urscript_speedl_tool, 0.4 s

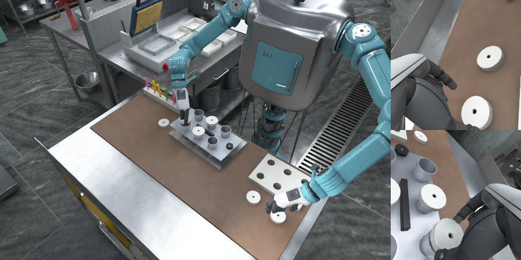R -62 809 825, 0 100 0, 8 0 -100, 30, tips 15 15 124, 15 75 125, 7 45 63. L 277 883 434, 0 100 0, 100 0 8, 46, tips 15 -5 125, 15 -89 125, 6 -44 74. Base. Camera 1798, -2 73 68, 100 2 0

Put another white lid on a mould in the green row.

speedl(in_tool([0.000, -0.008, 0.015, -0.29, -0.01, 0.00]), a=5) # right
rq_move(216) # right
set_thumb([0.000, 0.000, 0.000]) # right
set_index([0.000, 0.000, 0.000]) # right
set_middle([0.000, 0.000, 0.000]) # right
speedl(in_tool([-0.001, 0.000, 0.000, 0.00, 0.00, 0.00]), a=5) # left
rq_move(133) # left
set_thumb([0.000, 0.000, 0.000]) # left
set_index([0.000, 0.000, 0.000]) # left
set_middle([0.000, 0.000, 0.000]) # left
set_base([0.000, 0.000, 0.000])
